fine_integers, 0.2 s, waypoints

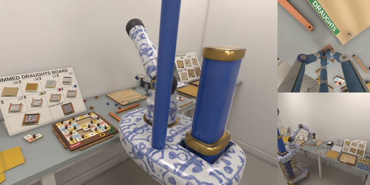R 429 -302 79, 0 -1 -100, 26 -97 1, 7, tips 0 -10 146, 11 6 146, -10 6 146. Base. Camera -388 562 542, 68 -64 -36, -67 -74 3
42925,-30224,7948,31018,4098,-28,675,0,-1045,14610,1076,605,14586,-981,566,14616,0,0,0

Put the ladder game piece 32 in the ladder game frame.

43389,-23861,7969,31038,4221,-150,0,0,-343,14210,125,55,14086,82,-44,14004,-10,-5,0
